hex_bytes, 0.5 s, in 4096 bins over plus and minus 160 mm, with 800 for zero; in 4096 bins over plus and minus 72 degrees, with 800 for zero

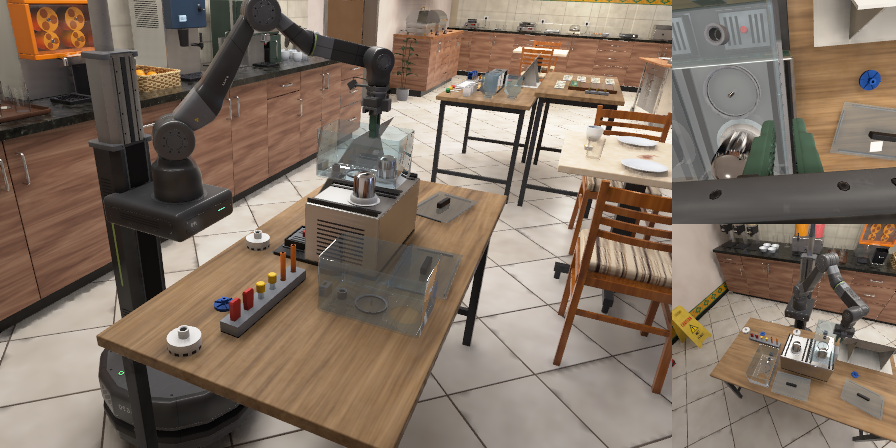R 135 402 1571, -1 100 0, 42 1 91, 16. Base. Camera 714, 2 42 91, 100 -4 0

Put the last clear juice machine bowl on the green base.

8067DE668800800800B13800800800
